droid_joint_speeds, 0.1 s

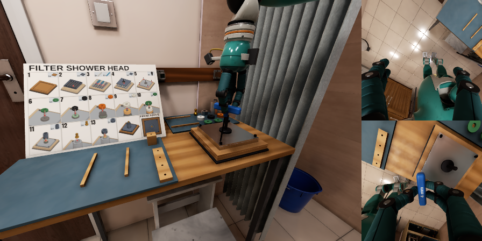R joints -43 97 53 131 98 -81 130, 274 -409 157, 2 1 -100, -8 -100 -2, 10, tips 0 -14 145, 12 13 146, -12 14 146. L joints 123 76 -67 115 -54 104 -17, 342 184 389, 0 0 -100, 0 -100 0, 126, tips 0 75 145, 12 -74 147, -12 -74 147. Torso joints 465. Base. Head -52 22. Camera 165 -73 251, 58 -73 -37, -78 -62 0

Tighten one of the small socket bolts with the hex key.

[0.17, -0.05, -0.16, -0.01, -0.01, -0.02, -2.22, 1.00, 0.000, 0.000, 0.000, 0.000, 0.000, 0.000, 0.000, 0.000, 0.000, 0.00, 0.00, 0.00, 0.00, 0.00, 0.00, 0.00, 0.00, 0.000, 0.000, 0.000, 0.000, 0.000, 0.000, 0.000, 0.000, 0.000, 0.001, 0.000, 0.000, 0.00, 0.00, 0.00]
